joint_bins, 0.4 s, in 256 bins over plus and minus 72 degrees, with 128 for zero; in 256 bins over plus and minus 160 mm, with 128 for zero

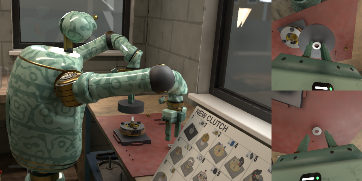R joints 120 38 -118 102 -103 85 -85, 509 -190 60, 0 0 -100, 86 50 -1, 52. L joints 126 24 -101 116 139 -96 87, 400 59 151, 0 0 -100, 49 87 0, 28. Torso joints 255. Base. Camera -57 -1375 571, 31 92 -24, 95 -30 5

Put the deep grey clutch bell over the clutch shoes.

128 128 128 128 128 128 128 121 136 102 133 109 140 128 135 37 128 128 128 128
